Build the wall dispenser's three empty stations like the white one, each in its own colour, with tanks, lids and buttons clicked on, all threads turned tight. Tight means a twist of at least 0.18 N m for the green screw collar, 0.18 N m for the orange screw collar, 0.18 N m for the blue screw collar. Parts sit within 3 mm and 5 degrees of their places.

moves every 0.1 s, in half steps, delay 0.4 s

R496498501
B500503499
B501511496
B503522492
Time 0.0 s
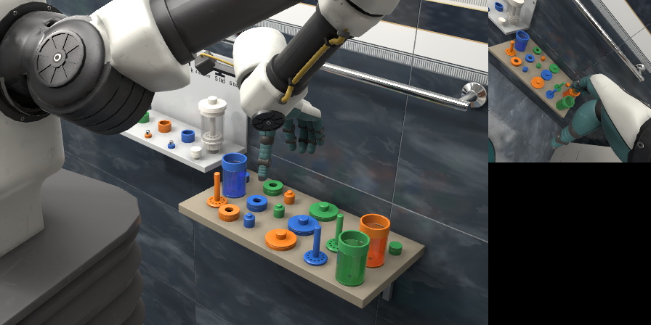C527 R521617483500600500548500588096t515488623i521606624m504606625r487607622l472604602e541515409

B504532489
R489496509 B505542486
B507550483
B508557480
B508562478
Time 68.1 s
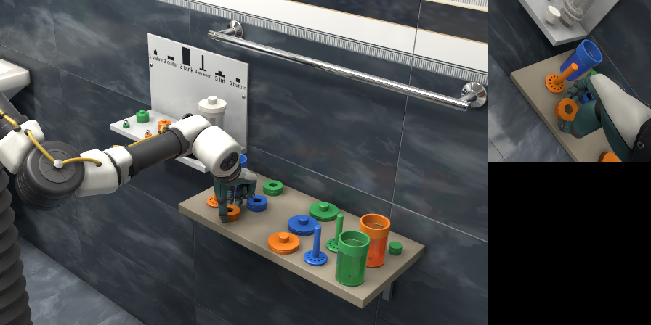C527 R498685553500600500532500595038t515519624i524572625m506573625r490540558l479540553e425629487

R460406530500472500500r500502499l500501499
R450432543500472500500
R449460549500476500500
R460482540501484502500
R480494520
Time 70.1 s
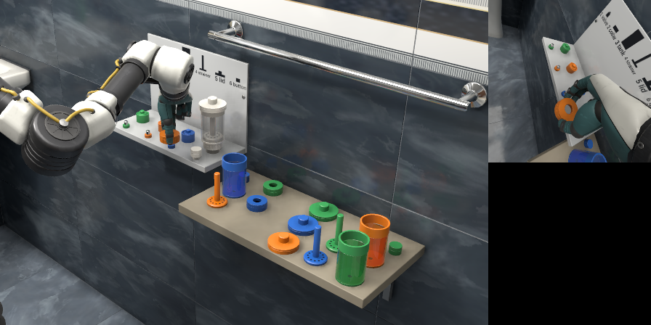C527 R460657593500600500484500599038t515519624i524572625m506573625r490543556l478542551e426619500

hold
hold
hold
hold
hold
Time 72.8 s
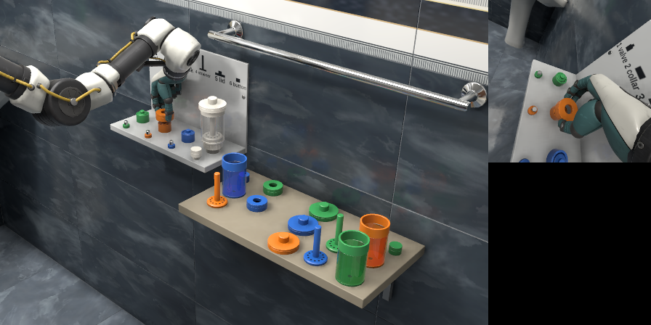C527 R454661631501600500456500590038t515519624i524572625m506573625r490543556l478542551e411624556

R494520499
R497516500
R497510500
R497502500
hold
hold
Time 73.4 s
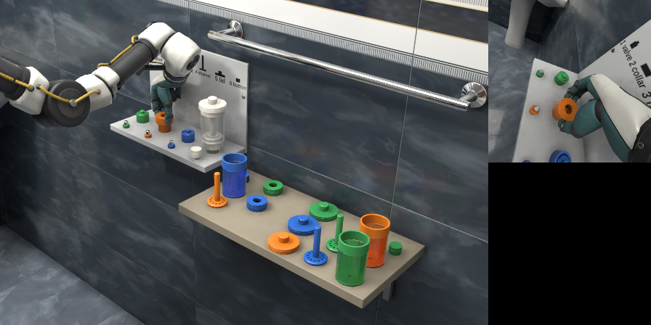C527 R454664631500600501456499590038t515519624i524572625m506573625r490543556l478542551e411625556

R497500500500540500500
R497502500500582500500
R497500500500606500500
R497500500500610500500i499493499
R498500501500610500500
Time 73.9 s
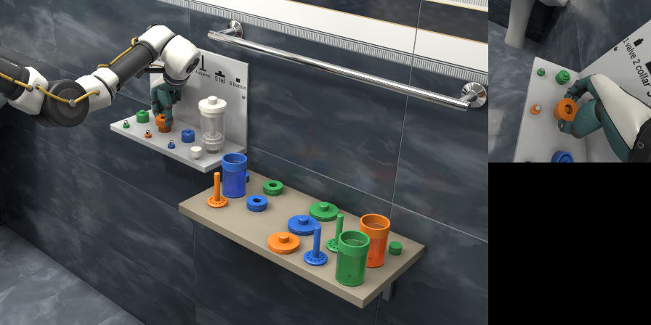C527 R454665631500600501456499590038t515519624i524572625m506573625r490543556l478542551e411625556

R498502501502610499500
R497500500500610497500
R497500500499610498500
R497500500499610498500
R497500500499612498500t502512498i499495499m500494498
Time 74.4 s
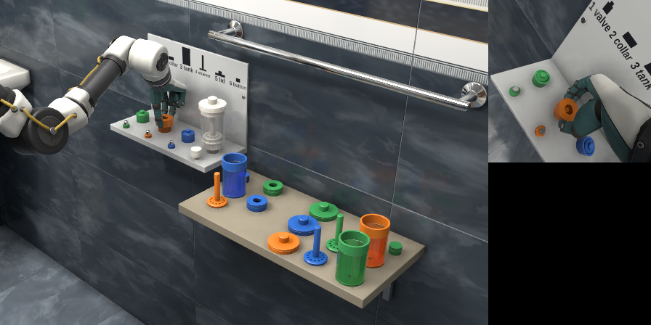C527 R454665632500600500525500597038t514519624i524571625m506573625r490543556l478542551e399638549

R497500500499610498500t501504500i500498500m500498500
R497500500500604500500t500499500i500501500m500501500
R497500500500570500500t500497500i500503500m500503500
R496500498499524498500t500495500i500505500m500505500
R496498498500460500500t501494500i500508500m500506500r500500503l500498504
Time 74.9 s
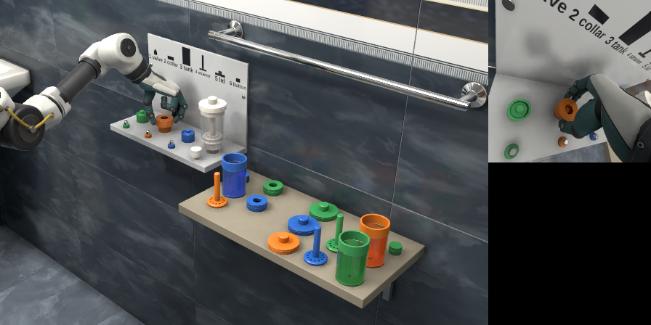C527 R454665632501600500596499530038t514519624i524572625m506573625r490543556l478542551e384639562

R498494497500412500500t501497500i500506500r500499504l500499503
R499494496500386500500i500503500m500502500r500498507l501498506
R498494497500378500500t501501500r500499504l501500503
R497494500500378500500m500499500r500501504l500500503
R497494500503380500500r500500502l500500502
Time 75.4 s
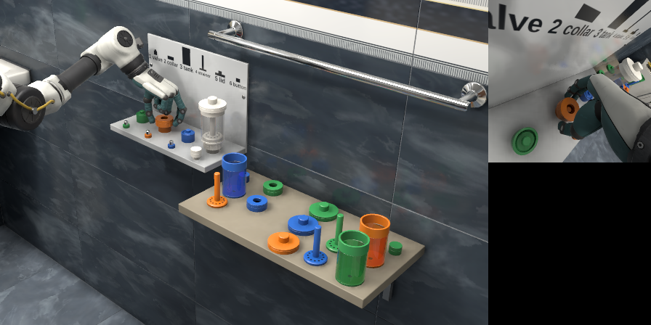C527 R454666632501600499600499492048t513514624i524577626m506578626r490543556l478541552e383635570

R497494500503384500500r500500502
R499494498501384502500
R499492498501386502500r500499501l501500501
R499492498501388502500t500501500i500499500m500498500r500499502l501499501
R499492498501398502500t500505500i500495500m500495500
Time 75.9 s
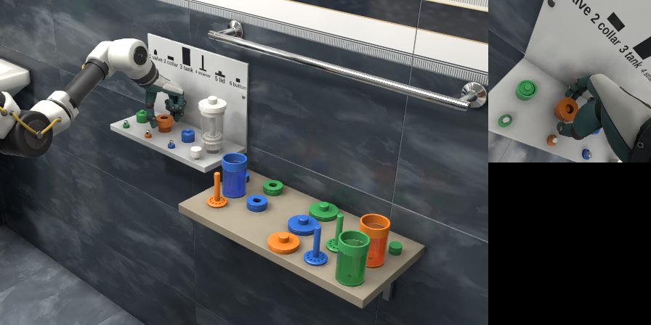C527 R454666631501600499561500579051t515514624i524580626m506580626r490542564l478540557e393641552

R500492500501410502500m500495500
R500494500501420502500t500505500i500495500m500495500
R497494500501436502500t500504500i500496500m500496500
R494494499500464500500t500502500i500498500m500499500
R496494498500500500500t501507499i499496499m500497499r500500498l500501499
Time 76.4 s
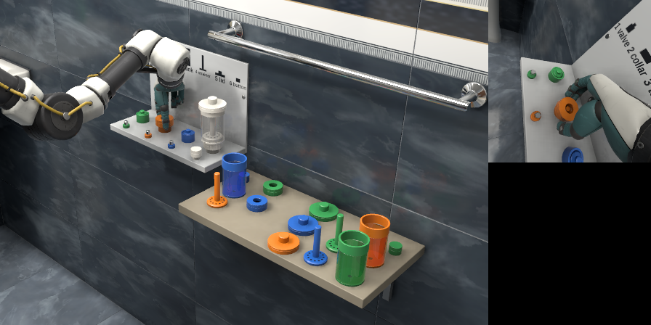C527 R454666631501600500471501596049t515515624i524579626m506578626r490540566l479539559e409629553

R496496498500538500500t501513498i499494499m500495498r500500497l500500497
R496496495500562500500t501514498m500494498l501500497
R495496496500576500500t501515497i499492499m500493498r500500497l501500497
R496496498500590500500m500492498r500500497l501501497
R494496499500604500500t503514497
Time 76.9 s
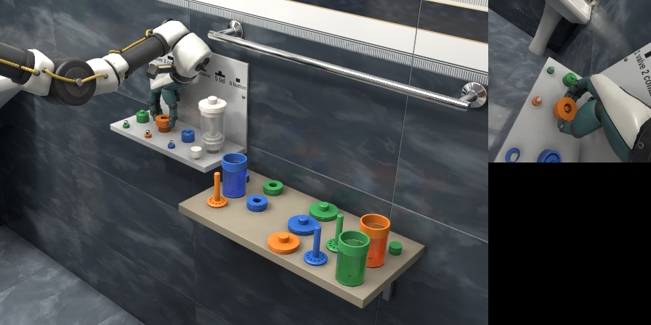C527 R454666632500600500434500575041t515518624i524574626m506574626r490540566l479539559e413617564

R494496499500612500500r500500497l500500498
R496496501499616498500r500500497l500500498
R496496501499618498500
R496496501500618497500
R496496501499620498500t504514498r499501498l500501499
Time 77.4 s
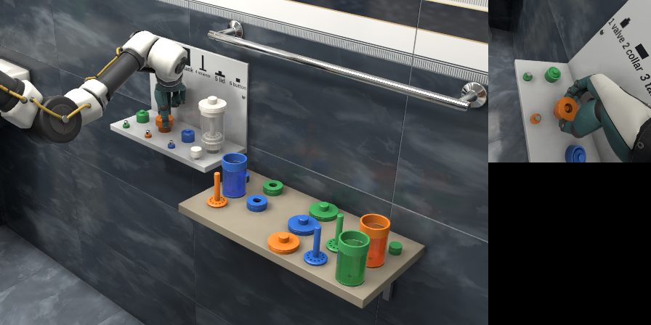C527 R455666631499600500488500599038t513520624i524574626m506573625r491540561l479540555e406633549

R496496501499622498500t504513498m500493498
R495496504499624498500t501506499i500497499m500497499r500500499
R495496504499624498500t499500500i500501500m500501500r501499501l500499501
R495494504499592498500t499498500i500503500m500503500
R496494501499546498500t501496500i500505500m500504500r500500501
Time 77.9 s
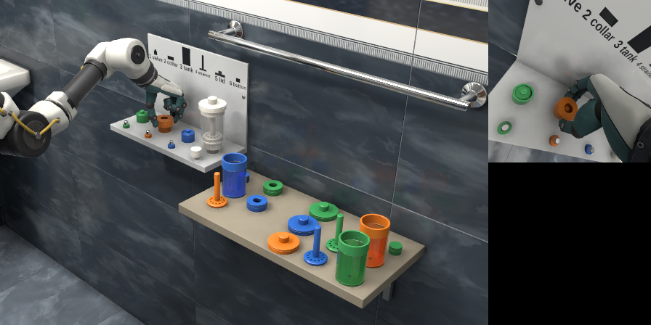C527 R454666631499600501582500557038t514520624i524574626m506573625r490540558l479540552e388641556

Rt502494500i500506500m500505500r500500502l500500502
Rt502496500i500504500m500505500l501499502
Rm500503500r499501504l500500505
R497496500497486500500m500501500r499500504
R498498501498444501500l500500503
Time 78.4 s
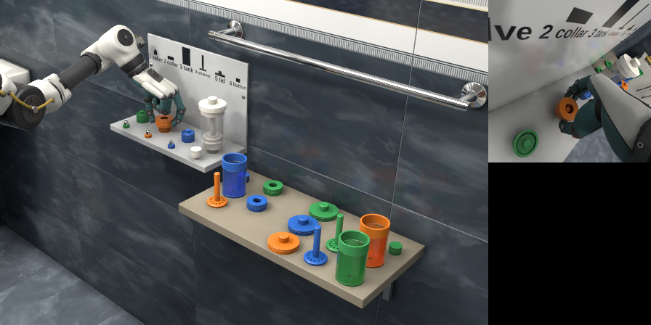C527 R454666632500600501598500480043t513518624i524575626m506576625r491540558l479540553e383633572

R499498498500404500500r500500502l500500502
R499496496502382499500r500500502
R499494496502376499500r500500502
R499494498502378499500r500500502
R497494500500380500500l501500501
